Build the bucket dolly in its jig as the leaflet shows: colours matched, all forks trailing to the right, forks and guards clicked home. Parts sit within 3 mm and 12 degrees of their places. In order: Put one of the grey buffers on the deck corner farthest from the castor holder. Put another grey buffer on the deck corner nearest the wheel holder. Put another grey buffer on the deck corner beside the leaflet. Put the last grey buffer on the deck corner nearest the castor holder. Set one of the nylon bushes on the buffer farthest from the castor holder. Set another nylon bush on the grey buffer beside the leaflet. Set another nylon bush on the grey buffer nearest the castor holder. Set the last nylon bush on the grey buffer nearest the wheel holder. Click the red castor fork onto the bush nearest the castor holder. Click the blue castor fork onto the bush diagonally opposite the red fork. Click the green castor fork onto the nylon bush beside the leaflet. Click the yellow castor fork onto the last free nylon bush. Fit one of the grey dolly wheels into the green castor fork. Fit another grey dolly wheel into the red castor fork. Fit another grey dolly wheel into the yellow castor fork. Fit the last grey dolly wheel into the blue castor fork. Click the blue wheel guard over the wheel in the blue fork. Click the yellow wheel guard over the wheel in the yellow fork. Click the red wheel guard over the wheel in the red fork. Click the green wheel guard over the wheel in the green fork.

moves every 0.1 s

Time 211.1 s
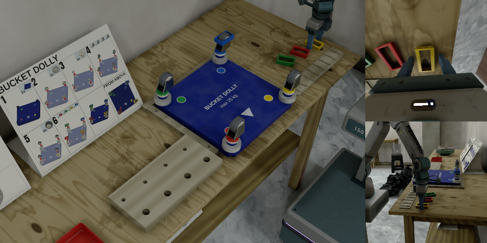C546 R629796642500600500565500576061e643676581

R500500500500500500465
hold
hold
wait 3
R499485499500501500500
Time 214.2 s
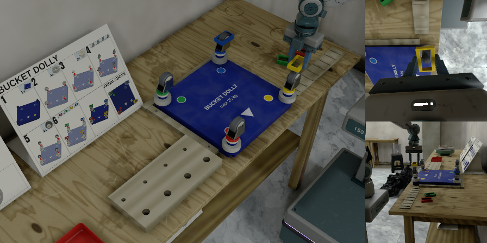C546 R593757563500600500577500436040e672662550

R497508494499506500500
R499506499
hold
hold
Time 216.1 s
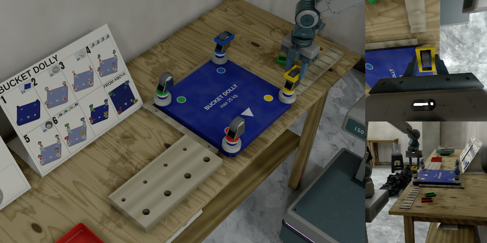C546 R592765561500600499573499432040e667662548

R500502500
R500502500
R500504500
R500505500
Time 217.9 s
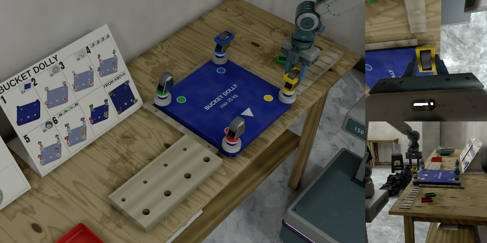C546 R592767561499600500573500432040e667663548

hold
R500497500500500499500
hold
hold
R500500500500500500500
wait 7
R500500500500500500515
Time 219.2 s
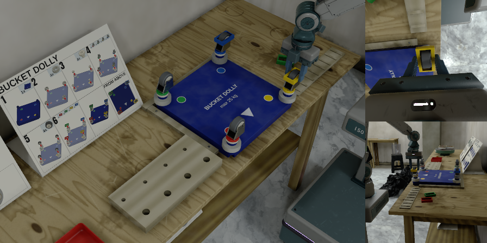C546 R592767561499600500573500432040e667663548

hold
hold
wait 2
R500491500500500499500
R500478500
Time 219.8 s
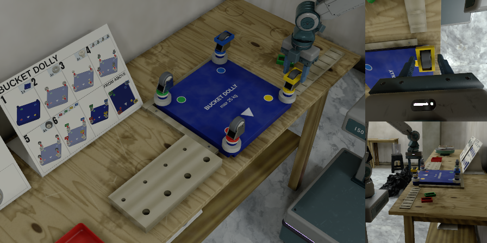C546 R592766561500600500573500432055e667663548

R501473504500503500500
R503479509500507500500
R505488516500513500500
R507493522500517500500
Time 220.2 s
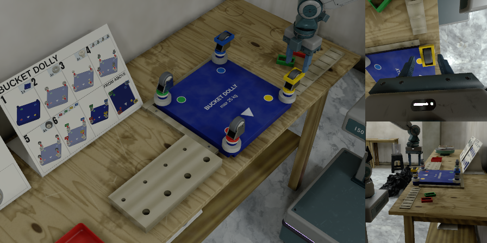C546 R593758563500600500569500427055e672662550

R509497528500520500500
R510500533500520500506
R511503537500520499500
R513504540500520500500
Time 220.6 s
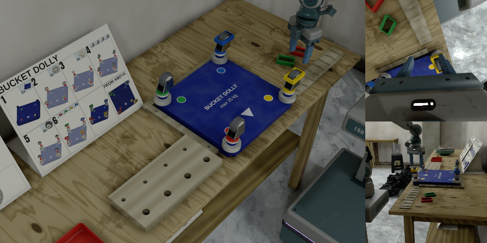C546 R597757577500600499544500410061e673662551

R513506542501520500500
R513508544501520500500
R513510545501520499500
R514512546500520500500
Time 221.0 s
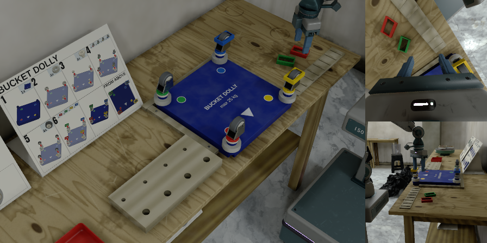C546 R602760592500600500521500402061e669662553

R514515545500520500500
R513517544501520500500
R512519542501520500500
R512521540501520500500
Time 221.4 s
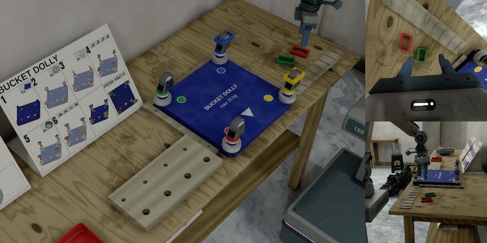C546 R607766610500600500493500400061e659664555

R512524536500520500500
R510527532500520500500
R508531527501519500500
R507537522501517500500
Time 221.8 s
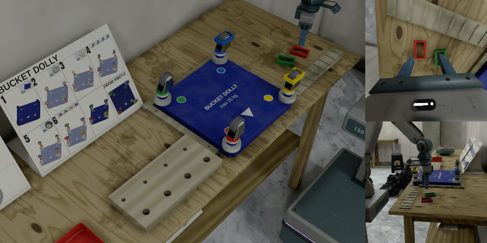C546 R612776624500600499466499406061e646670561

R505535515501512500500
R502527508500506500500
R501515502
hold
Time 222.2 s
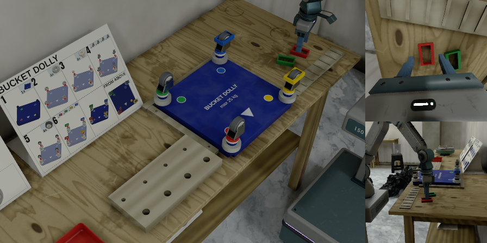C546 R613789630500600500452500412061e637675566

hold
hold
hold
R499509499
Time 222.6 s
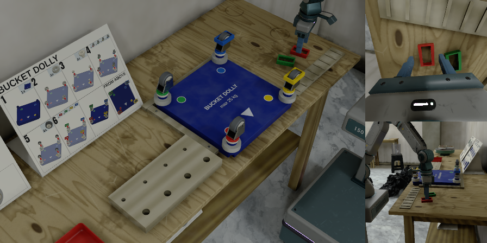C546 R614790629500600500453500412061e637675566

R499516498
R499518499
R500512500501500500500
R500507500
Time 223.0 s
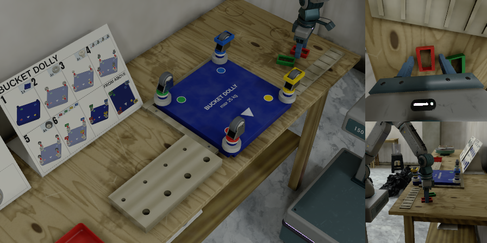C546 R613796629500600500453500412061e634677568

hold
hold
R501499500500500500465
hold
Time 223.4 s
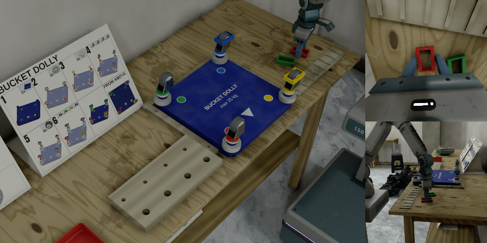C546 R613796629500600501453501412040e634677568

hold
hold
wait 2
R500485500
R500470500e517488491
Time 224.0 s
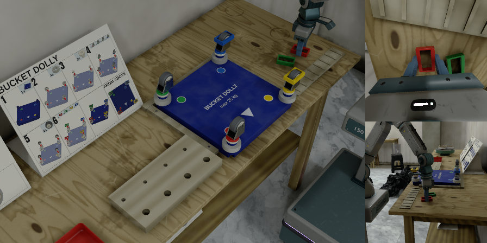C546 R613793629500600501453500412040e634676567

R499462500e522485489
R500468500
R500481500
R500492500
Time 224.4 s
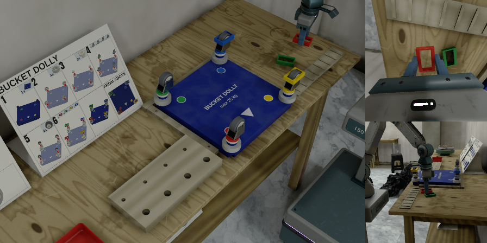C546 R614782629500600501453501412040e642672563

hold
hold
hold
B502500500
B510500500
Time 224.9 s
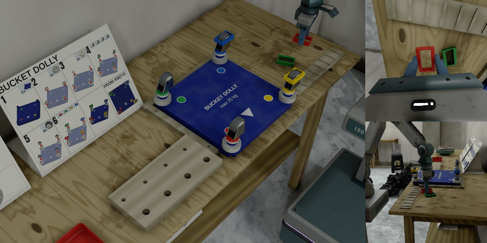C546 R613782629500600501453501412040e642672563

B521500499
B533500499
B543500499
B552500499
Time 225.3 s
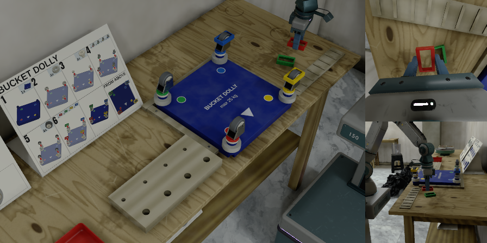C546 R606782621500600501453500412040e634672555

B560500498
B566500498
B570500498
B573500498
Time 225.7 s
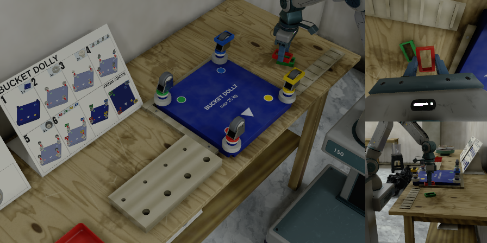C546 R589782602500600501452501412040e617672536

B573500498
B572500498
B568500498
B564500498
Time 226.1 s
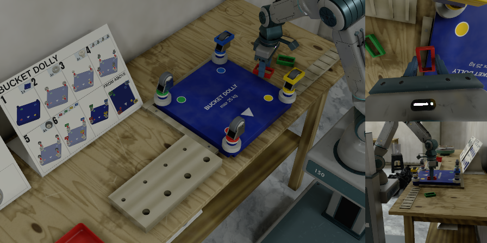C546 R569782581500600501452501412040e597672515

B557500498
B548500498
B538500499
B528500499
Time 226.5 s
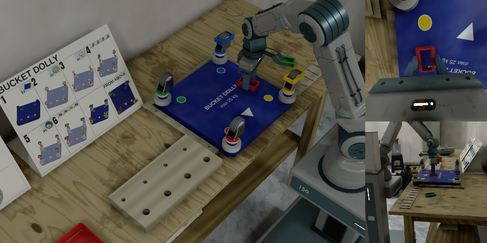C546 R556782567500600501451501413040e583672501

B517500500
hold
hold
hold
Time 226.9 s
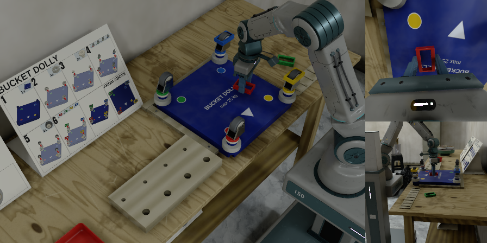C546 R553782564500600501451501413040e580672498

hold
hold
hold
R499486497500497500500
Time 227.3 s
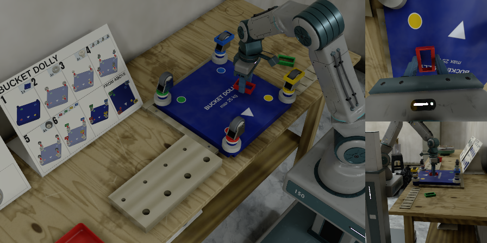C546 R553782564500600501451501413040e581672498

R498473492500493500500
R498466486500487500500
R497470481500483500500
R495474476500480500500
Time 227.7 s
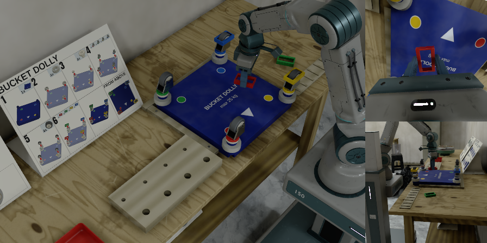C546 R552770559500600501466501406040e590667493

R495478472499479500500
R494480469499479500500
R493482467499479500500
R493484464500479500500
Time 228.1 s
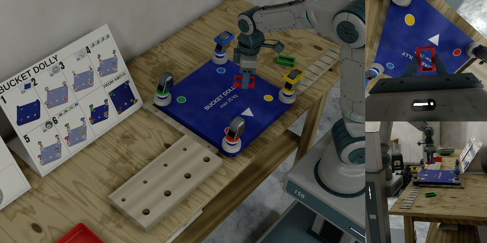C546 R550762547500600501494501400040e603663489

R493486463500479500500
R493488462500480500500
R492490461499480500500
R493493461499479500500
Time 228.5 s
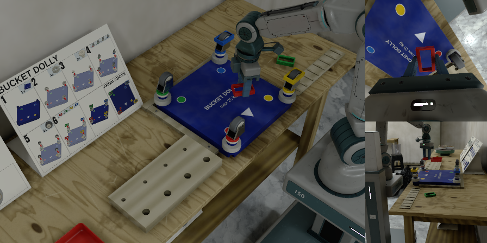C546 R547757532499600501522501403040e614662488

R493494463500479500500
R493496465500479500500
R493498467500480500500
R494500471499480500500
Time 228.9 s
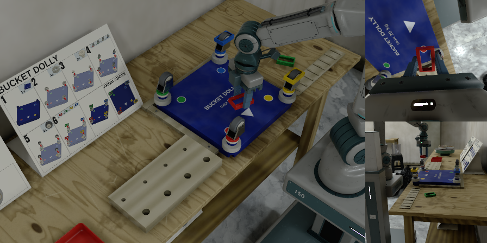C546 R544755518499600501549501413040e619661488

R495501474499480500500
R496504479500481500500
R497506483500484500500
R498508489500489500500
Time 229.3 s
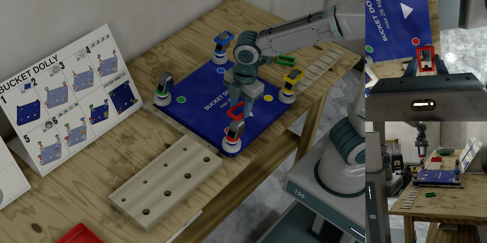C546 R542756510499600501568501427040e620661487

R499509494
R499506498500498500500
R500503500
hold
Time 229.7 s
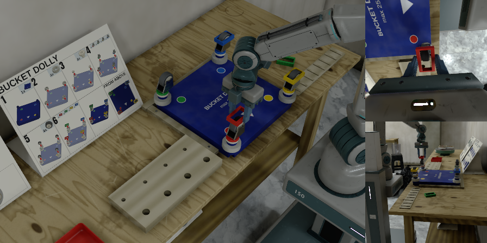C546 R542759507499600500574501433040e619661487

hold
hold
R500500500500501500500
R499501501
R499502501500501500500
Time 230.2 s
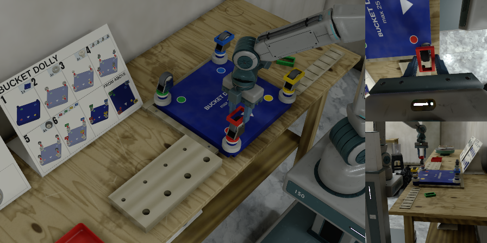C546 R542759507499600500573501432040e618661487

R499504501
R500506500
R500507500
R500506500
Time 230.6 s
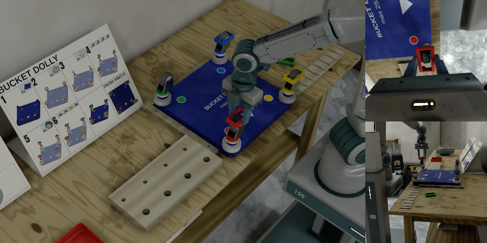C546 R542761508499600500573501432040e617661486

R500506500
R500506500
R500506500
R500506500
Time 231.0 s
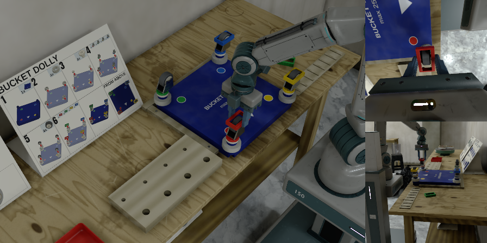C546 R542764508499600500573501432040e615661486

R500506500
hold
R499502501
R500502501
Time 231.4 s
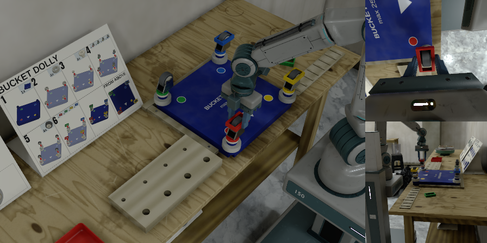C546 R541765508499600500573501432040e614661486

R500504500
R500505500
R500504499
R500502500
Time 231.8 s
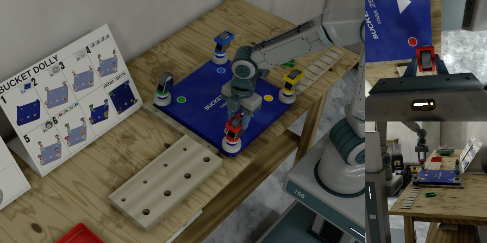C546 R542767508499600500573501432040e613662485

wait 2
R500506500
R501511500
R501514500
R501516500
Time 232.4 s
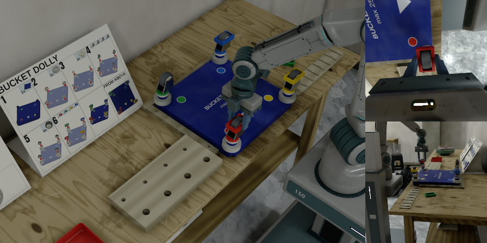C546 R542767508499600501573501432040e613661485

R500515500
R500514500
R500508500
R500502500
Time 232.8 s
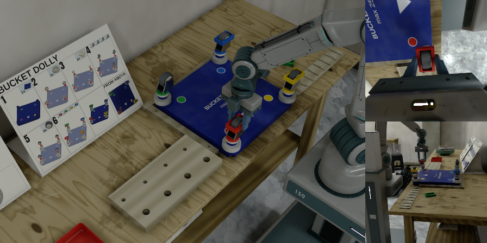C546 R542767508499600500573501432040e613662485

R500499500
R500498500
hold
hold
R500500500
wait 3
R500500500500500500515
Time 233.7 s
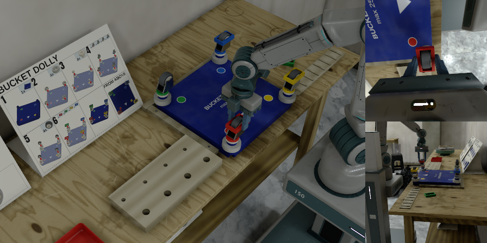C546 R542767508499600501573501432040e613661485

hold
hold
hold
R500495500
R500483500
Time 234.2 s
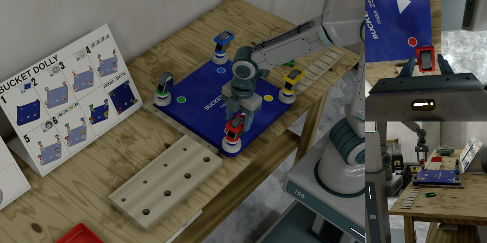C546 R542767508499600501573501432055e614661486

R502474504500502500500
R507475513500506500500
R513483525499510500500
R519490537499514500500
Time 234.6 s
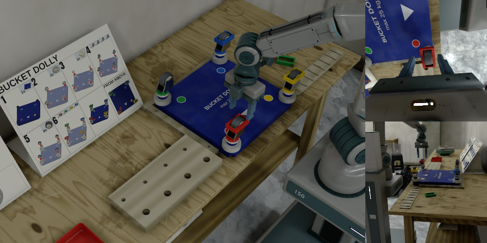C546 R543758511499600501569501428055e620661488

R523494546500517499506
R525496550500517499500
R526498551500516500500
R526500551500515500500
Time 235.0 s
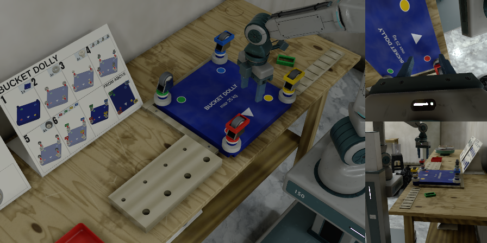C546 R554756532499600500550500413061e622661489

R526502551501514500500
R526503551501513499500
R526503552501512500500
R526504551500512500500
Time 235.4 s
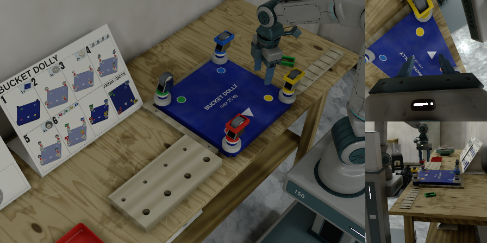C546 R565757552500600500533500405061e615662490

R526506551500512500500
R526508551501512499500
R526509552501512499500
R526510551501512500500
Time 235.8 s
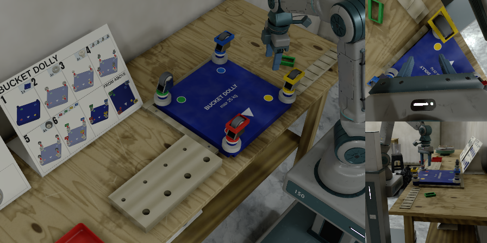C546 R574759570500600500519500402061e598665496

R526512551501513500500
R526513550501513500500
R525516549500513500500
R524519548500514500500
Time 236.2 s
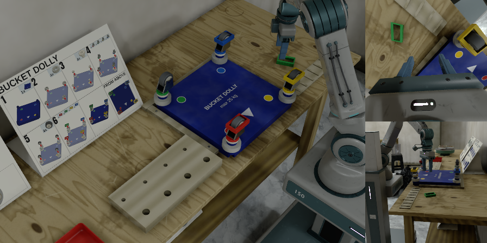C546 R584764590500600500501500400061e585673511

R524524547501515500500
R523528544501515500500
R520534539501515500500
R516539531500513500500
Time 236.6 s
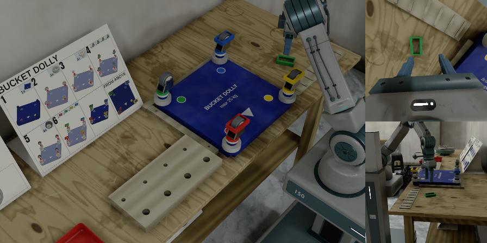C546 R594774608500600500481500402061e580685530

R510539521500509500500
R505530511501505500500
R501519503
R500508500
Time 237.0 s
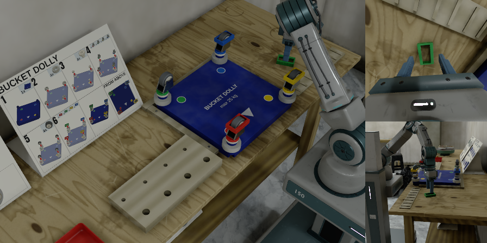C546 R598788616500600500470500405061e578693539

hold
R500500500
hold
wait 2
R500508500
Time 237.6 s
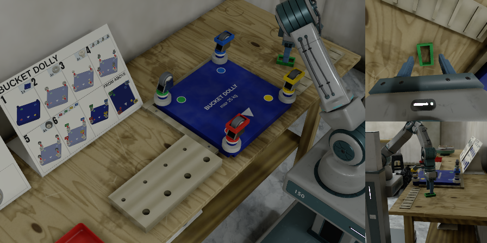C546 R598789616500600500470500405061e578693539

R501516500500499499500
R501519500
R500513500
R500507500
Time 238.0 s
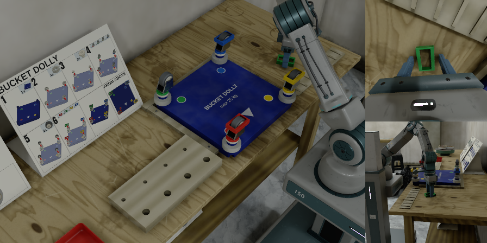C546 R598796616500600500471500404061e577695541

hold
hold
R501500500500500500465
hold
